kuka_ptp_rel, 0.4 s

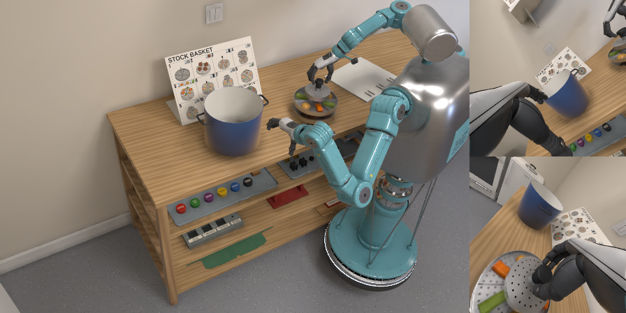R joints 108 22 -99 109 70 -55 48, 466 31 1014, 0 -1 -100, 68 74 0, 42, tips 15 18 125, 24 75 125, 6 76 125. L joints -13 44 81 122 90 -97 -19, 293 520 1092, 34 -6 -94, -92 16 -34, 96, tips 15 12 123, 21 -106 124, 4 -106 125. Torso joints 298. Base. Camera -350 1477 2128, 47 -53 -70, -72 -69 3

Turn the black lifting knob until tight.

R: PTP_REL {A1 -8.32, A2 -0.52, A3 9.28, A4 -13.98, A5 28.59, A6 -2.41, A7 -60.38}
R: GRIP(42.1)
L: PTP_REL {A1 -0.01, A2 0.01, A3 -0.07, A4 0.03, A5 -0.04, A6 0.05, A7 0.04}
